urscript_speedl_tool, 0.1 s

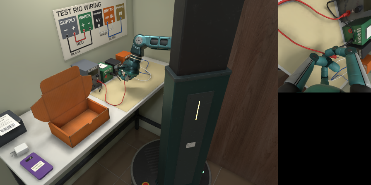R -89 576 957, -40 87 29, 4 -30 95, 16, tips 0 29 106, 8 5 135, -9 5 135. Base. Camera 641, -1 57 82, 100 1 0

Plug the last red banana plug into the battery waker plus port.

speedl(in_tool([0.030, 0.047, 0.043, 0.04, -0.06, -1.15]), a=5)
rq_move(253)
set_thumb([0.000, 0.000, 0.000])
set_index([0.000, 0.000, 0.000])
set_middle([0.000, 0.000, 0.000])
set_base([0.000, 0.000, 0.00])
